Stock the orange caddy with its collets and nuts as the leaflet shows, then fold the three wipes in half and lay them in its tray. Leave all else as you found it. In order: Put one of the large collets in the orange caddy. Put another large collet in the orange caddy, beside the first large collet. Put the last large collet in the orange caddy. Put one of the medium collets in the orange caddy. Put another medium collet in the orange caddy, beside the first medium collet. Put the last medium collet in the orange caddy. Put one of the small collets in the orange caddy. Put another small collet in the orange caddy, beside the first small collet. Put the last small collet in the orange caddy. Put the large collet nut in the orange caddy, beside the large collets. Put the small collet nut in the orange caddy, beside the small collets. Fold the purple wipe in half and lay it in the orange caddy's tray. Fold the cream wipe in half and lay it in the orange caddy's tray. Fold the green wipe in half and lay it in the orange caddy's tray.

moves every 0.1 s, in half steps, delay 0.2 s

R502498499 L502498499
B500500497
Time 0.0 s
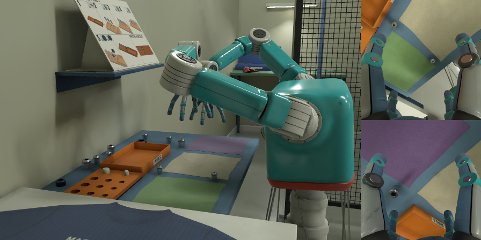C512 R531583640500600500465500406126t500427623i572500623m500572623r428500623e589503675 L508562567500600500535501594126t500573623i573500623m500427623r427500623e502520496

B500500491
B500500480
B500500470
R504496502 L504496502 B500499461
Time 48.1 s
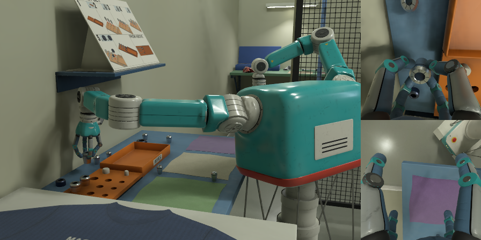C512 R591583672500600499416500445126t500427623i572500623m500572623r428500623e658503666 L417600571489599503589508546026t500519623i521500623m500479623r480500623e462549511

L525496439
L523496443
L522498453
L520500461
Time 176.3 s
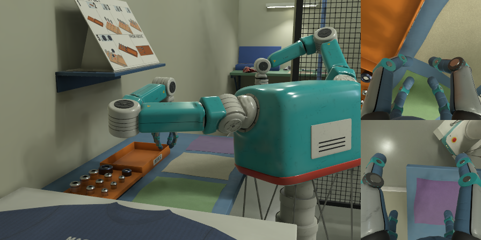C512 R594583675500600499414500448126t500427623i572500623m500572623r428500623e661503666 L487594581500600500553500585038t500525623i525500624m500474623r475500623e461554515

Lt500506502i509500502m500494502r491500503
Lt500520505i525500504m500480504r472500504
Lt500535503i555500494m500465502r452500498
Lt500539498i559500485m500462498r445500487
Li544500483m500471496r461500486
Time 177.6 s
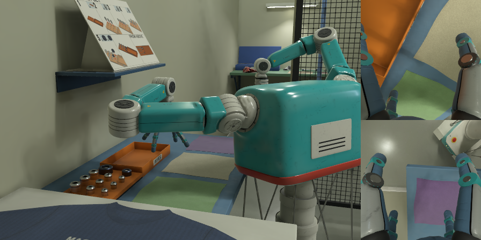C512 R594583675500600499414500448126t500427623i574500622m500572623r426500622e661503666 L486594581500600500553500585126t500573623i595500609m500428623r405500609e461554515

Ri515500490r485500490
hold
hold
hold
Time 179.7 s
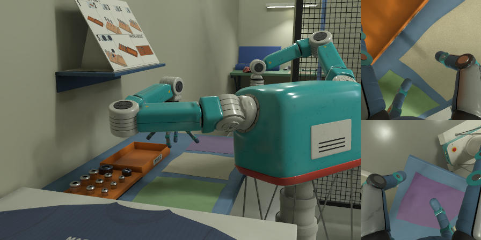C512 R589585677500600499438499422054t500463623i596500608m500531623r404500608e657506669 L494594588500600499527501596054t500536623i596500609m500469623r404500609e459557527

R484502505500472500500t500507499m500493498 L524498523500478500500t500497500m500503500r501500500
R483504506500472500500t500502500i501500499m500505501r499500499 L525498524500478500500t500492499i497500502m500507498r503500502e499498536
R483504506500472500500i502500498r498500498 L525498524502478499500t500500501i499500500m500499500r499500499e503490538
R483504506501472502500i502500498r498500498 L525500524500478500500t500500501i502500498m500496501r499500500e501494535
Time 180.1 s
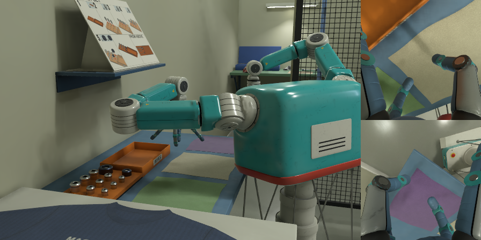C512 R586586679500600499455499411041t500470623i594500611m500525622r406500611e654508670 L498595593500600499512501599045t500531623i596500608m500473623r405500609e459557535

R481506507500470500500i503500497r497500497 L525500524500476500500i502500498e504504540
R478504510500468500500i502500498r498500498 L525498524501476502500r499500500e506506539
R478506507500468500500 L526500522500476500500i502500498e505500537
R477504508501468502500i502500498 L525498524500476500500i504500496e506484536
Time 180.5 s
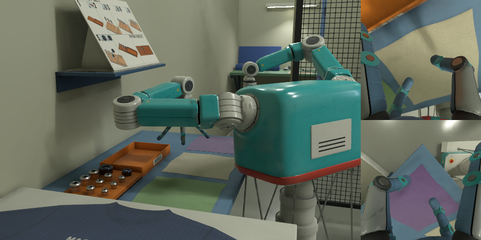C512 R582587681500600499476499403045t500471623i593500611m500529623r407500611e650511672 L504595599500600499494501600044t500529623i593500612m500472623r404500609e460556544

R479506508501470502500r498500498 L525498524500476500500r499500499e505492535
R478504510501470502500i502500498 L525496524502476499500e507500533
R478508507500468500500i502500498r498500498 L527500523500476500500
R477504508500468500500i504500496r498500498 L525498524500476500500
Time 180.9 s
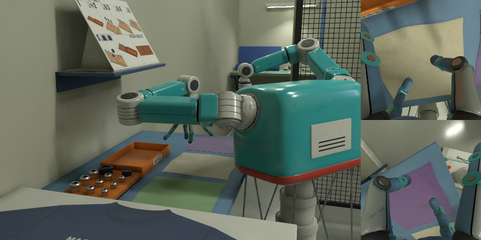C512 R576589683499600499500499400045t500471623i592500612m500529623r408500612e645514673 L509595604500600500476500597045t500529624i592500612m500471623r405500610e461554552

R479506508500470500500r498500498 L524500523500476500500
R478508507500468500500 L524498523500476500500
R478510507502468499500 L525498524500476500500
R479510504503470501500r496500497 L525500524500476500500
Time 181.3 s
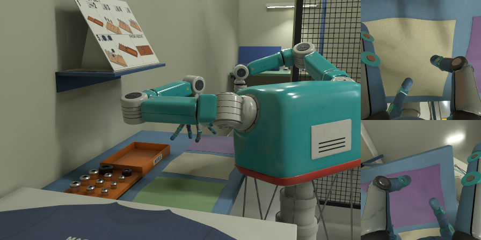C512 R571591685500600499524499403045t500471623i592500613m500529623r409500613e640519674 L514596610500600499458501591045t500529624i592500612m500471623r405500610e464555560

R479510504501470502500 L525500524500476500500
R479510504500472500500 L527500523500478500500e515488531
R481512503500472500500r497500497 L525502524500478500500e512478526
R482514502500472500500r497500497 L524502523502478499500e513486525
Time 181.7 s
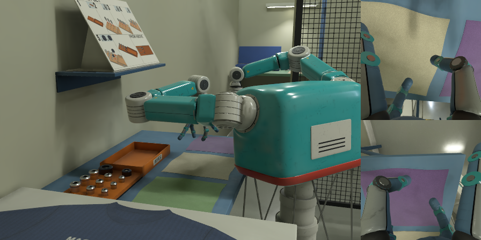C512 R566595687500600500548500412045t500471623i592500612m500529623r407500612e634524674 L521596616500600499441501580045t500529624i592500612m500471623r405500610e468555570

R484514501500474500500r497500497 L524504523502480499500
R483512499500474500500 L524506523500480500500
R485512498500474500500 L522506524500480500500
R487512499501476502500 L522508524500482500500
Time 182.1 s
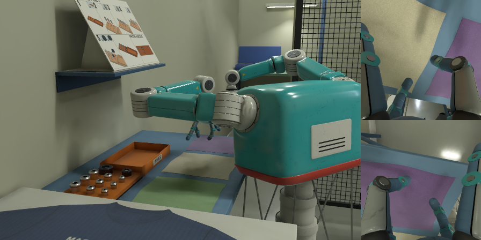C512 R562598687500600499563499423045t500471623i592500612m500529623r407500611e631527674 L525597621500600500430501571045t500529624i592500612m500471623r405500610e471553574

R489512498501478502500 L521510522500482500500
R489510498500480500500 L520512520501484502500
R489510498500480500500 L519512519501484502500
R491510496500480500500 L518512517500486500500
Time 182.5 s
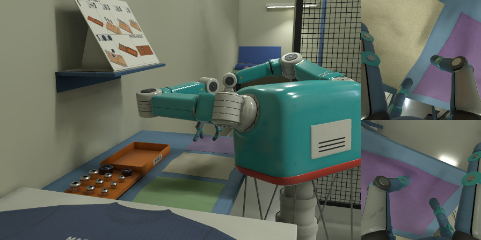C512 R559601687500600500577500436045t500471623i592500612m500529623r407500611e628530674 L530600626500600499420501560045t500529624i592500612m500471623r405500610e475555580

R492510498500482500500 L515510516502488499500
R494508499500486500500 L513510513502488499500
R493506497500488500500 L512510511500488500500
R493506497501488502500 L512508511500490500500
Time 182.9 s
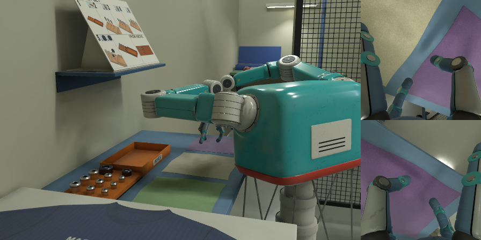C512 R557604687500600499585499448045t500471623i592500612m500529623r407500611e625533674 L533603631500600500414500551045t500529624i592500612m500471623r405500610e478556585

R493506497501490502500 L509508511500494500500
R496504498500492500500 L508508509500494500500
R496504498500494500500 L507506507
L509504506500498500500
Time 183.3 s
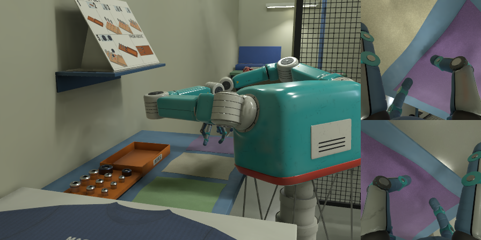C512 R555606687500600500590500456045t500471623i592500612m500529623r407500611e624534674 L536606633500600500411500545045t500529624i592500612m500471623r405500610e481558587

R499502498 L508502505
R499502498 L505500504
L504500502
R499498498 L503500501
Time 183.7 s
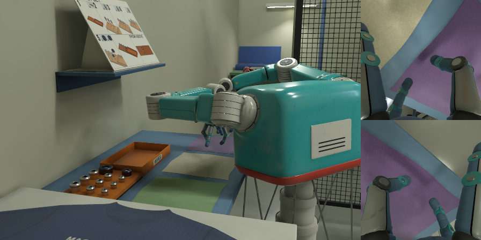C512 R554607687500600499591500458045t500471623i592500612m500529623r407500611e623535673 L537607635500600499410500543045t500529624i592500612m500471623r405500610e482559589

L503500501
hold
hold
hold
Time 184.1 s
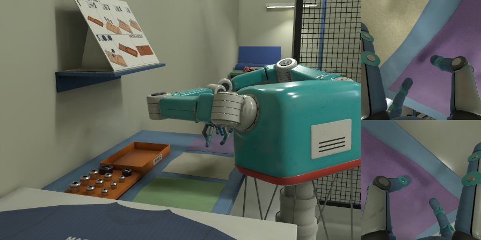C512 R554608687500600499591500458045t500471623i592500612m500529623r407500611e623536673 L538608636500600499410500543045t500529624i592500612m500471623r405500610e483559589

hold
hold
R501494497
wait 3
R502500499 L502500499
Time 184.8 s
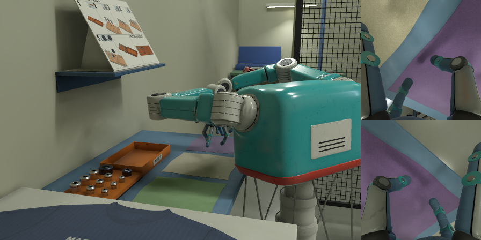C512 R554607687500600499591500458045t500471623i592500612m500529623r407500611e623536673 L538608636500600499410500543045t500529624i592500612m500471623r405500610e483559589

R502504499 L500502500
R501508502 L500508500
R501512502 L500512500
R499518503 L501518502
R499522503 L501520502
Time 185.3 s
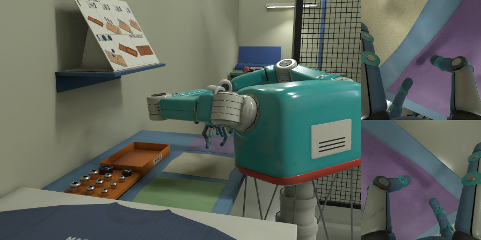C512 R554609687500600499591500458045t500471623i592500612m500529623r407500611e623536673 L538610636500600499410500543045t500529624i592500612m500471623r405500610e483560589

R498520501 L501518502
R500514500 L501514502
R500508500 L501510502
R500504500 L502504499
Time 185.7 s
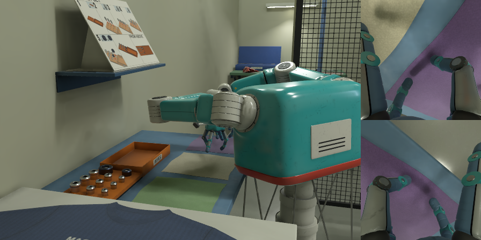C512 R553614688500600499591500458045t500471623i592500612m500529623r407500611e622539673 L538614637500600499410500543045t500529624i592500612m500471623r405500610e484562589

L501500497
R502498499
hold
hold
R502498499 L500500500
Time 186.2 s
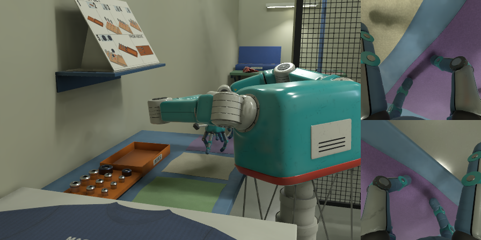C512 R554615688500600499591500458045t500471623i592500612m500529623r407500611e622540673 L538616637500600499410500543045t500529624i592500612m500471623r405500610e484563589

R502502499 L502502499
R502504499 L502504499
R500504500 Lt500501500
R500506500
hold
R502504499m500499500
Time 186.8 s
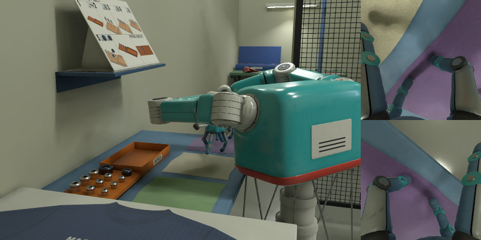C512 R554615688500600500591500458045t500471623i592500612m500530623r407500611e621541673 L538616637500600500410500543045t500529623i592500612m500471623r405500610e484563589

Rt500504499i503500497m500494499r498500498
Rt500507498i500500499m500489497r501500501
Ri497500502r504500503
Rt500510496i497500502m500484494r504500503 Lt500498499m500504499r499500499
R502504499t500511497i498500502m500486495r505500503 Lt500492498i502500498m500512497r501500501
Rt500495503i506500495m500509504r493500494 Lt500487496i499500500m500519493r504500503
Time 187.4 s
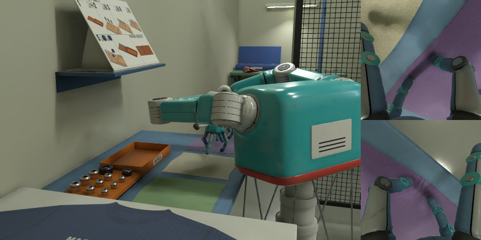C512 R553616688499600500591500458034t500475622i589500615m500523621r409500613e621541673 L538616637500600500410500543045t500529623i592500612m500471623r405500610e484563589

Rt500490504 Lt500485495i497500502m500520492r506500505
R502502496t500490505m500511505 L503502498t500486494i497500502m500517492r506500504
Rt500491504i507500494m500507503 L502500499t500508504i509500493m500488506r495500496
Rt500497502i505500496m500501501r499500500 L500500500t500510506i512500490m500485508
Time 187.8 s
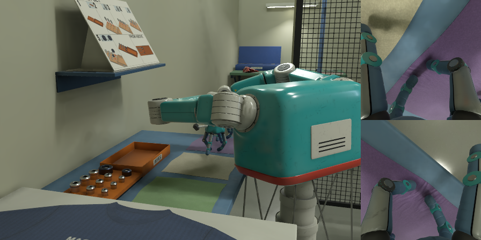C512 R554616688499600500591500458026t500480621i590500614m500519621r407500611e622541673 L538616637500600499410500543018t500518620i588500615m500487618r408500612e484564589

Rt500502500i501500500m500495499r503500502 L500502500t500509505i511500491
Rt500507497i495500504m500488495r505500504 L497506499t500506503i505500495m500494503
R499504498499498498500t500512495i495500504m500482492r506500505 L497506499t500505503i502500498m500494503
Rt500516492i494500505m500478487r504500503 Lt500504503m500496503
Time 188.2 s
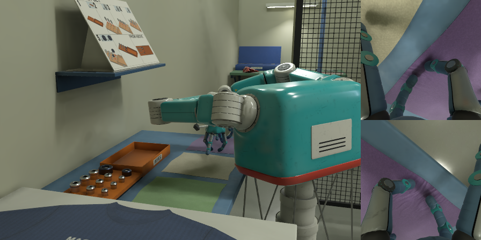C512 R554616688499600500591501458028t500479622i596500609m500520622r404500609e622541674 L538616637500600500410500543021t500517620i595500610m500483621r404500609e484564589

R502502499t500513494i497500502m500485491r503500502 L500504500t500501502m500499501
R500498500t500490506i505500496m500516509r495500496 L500498500t500498500i496500503m500504499r502500501
Rt500488507i505500496 Lt500495498i495500504m500508496r505500504
Ri507500495r493500495 Lt500495498i495500504m500508496r507500506
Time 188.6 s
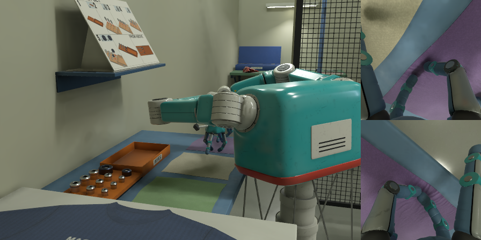C512 R554617688500600499591500459000t500492616i587500616m500501612r414500617e621542673 L538616637500600500410500543019t500515621i596500608m500483621r404500609e484564589

Rt500490505i506500495m500510504 Lt500496499i495500504m500506498r505500504
Rt500491504m500509504r497500497 Li495500504r504500503
Rt500490503m500510504r496500497 Lt500509504i499500501m500490505r500500499
Rt500488503m500510504r496500496 Lt500510504i507500495m500489505r494500495
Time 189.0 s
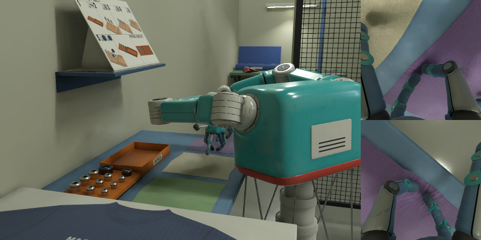C512 R553616688500600500591500459014t500486620i594500611m500514621r409500613e621541673 L538617637500600499410500543007t500510619i591500612m500490618r412500615e484564589

Rt500495503m500506503 Lt500509503
Rt500504500i499500501m500494498r499500500 Lt500508503m500494502r493500494
Rt500513495i497500503m500483491r504500503 Lt500508503m500495502
Rt500519489i494500505m500474482r505500504 Lm500495502
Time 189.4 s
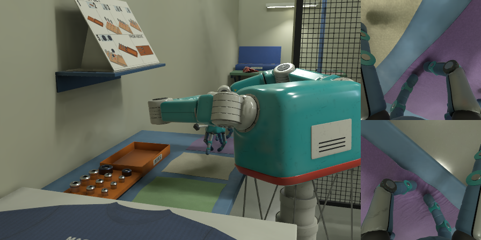C512 R553616688500600500591500459019t500482621i596500609m500515621r405500609e621541673 L538616637500600500410500543018t500516621i594500610m500484622r411500615e484564589

Rt500515492i493500505m500481488r507500506 Lt500508503
Rt500491506i503500497m500514509r493500494 Lt500508503m500495503
Rt500489507m500515509r491500493 L500498500t500508503
Rt500488506r493500494 Lm500495502
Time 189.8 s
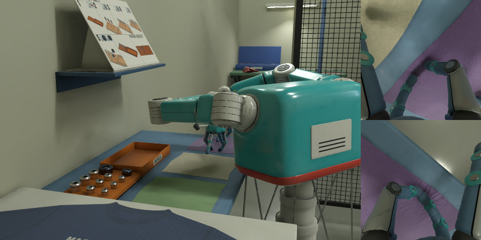C512 R553617688500600499591500459000t500493617i591500613m500501614r411500615e621542673 L538616637500600500410500543023t500518622i596500609m500482622r410500614e484564589

Rt500489505m500509504
Rt500489504m500508503 Lm500496501
Rt500489504m500508503
R500502500t500485503m500512503 L499500498t500503501m500498501
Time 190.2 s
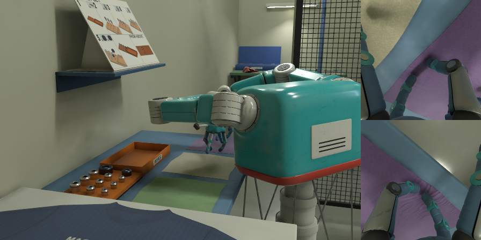C512 R553616688500600500591500459009t500489621i596500609m500511621r404500609e621541673 L538616637500600500410500543029t500522624i596500609m500480624r410500614e484563589

R500498500t500485503m500513503 L499494498t500502501
R500492500t500486503m500513503 L499488498
R502488499t500491503m500510503 L502484499t500499500m500501500
R501484497t500487501m500515501 L502484499t500502499m500496499
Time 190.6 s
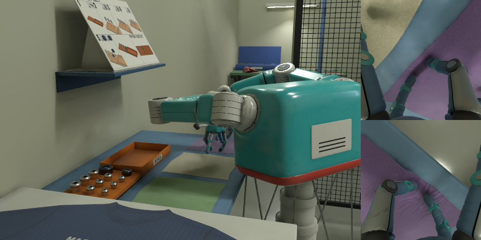C512 R553615688500600499591500459027t500478623i596500608m500519623r404500608e621541673 L538615637500600500410500543032t500523625i596500609m500478624r410500614e484563589

R501486497t500488499m500514499 L502488499t500510499m500488499
Rt500485498m500517498 Lt500519499m500480499
R502494499t500483499m500520499 L502496499t500524499m500475499
Lt500519499m500480499
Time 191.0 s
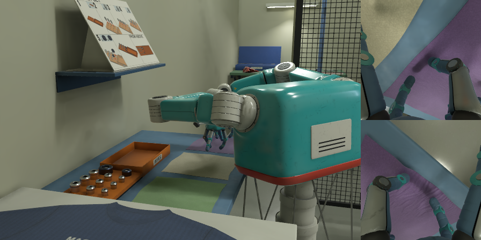C512 R553613688500600499591500459054t500465624i596500608m500532624r404500608e622540673 L538613637500600499410500543038t500526624i596500609m500475624r410500614e484562590

Rm500509500
R500498500
hold
hold
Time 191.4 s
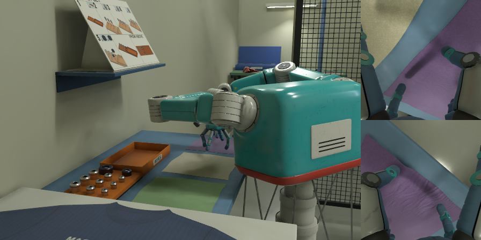C512 R554613688500600499591500459088t500449623i596500608m500551624r404500608e622539673 L538613637500600499410500543086t500550623i596500609m500451623r410500614e484562590

R504500495 L499500498
R510504494 L499504498
R511504495 L502508499
R507504496 L502508499
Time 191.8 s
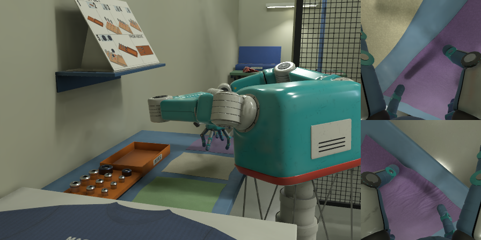C512 R554614687500600499591500459089t500448623i596500608m500551623r404500608e622539674 L538613637500600499410500543089t500552623i596500609m500449623r410500614e484562589

R503504498 L501508497
R502504499 L501506497
R502502499 L502502499
hold
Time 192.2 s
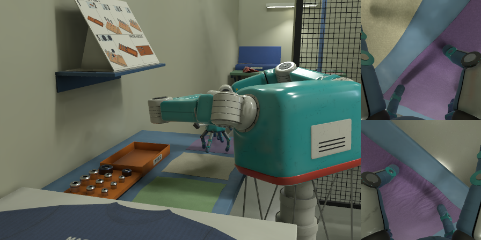C512 R555615687500600499591500459089t500448623i596500608m500551623r404500608e623540674 L538615637500600499410500543089t500552623i596500609m500449623r410500614e484563589

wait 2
R501500497m500501500 L502500499
R501502497 L502504499
L499504498
R502504499 L499504498
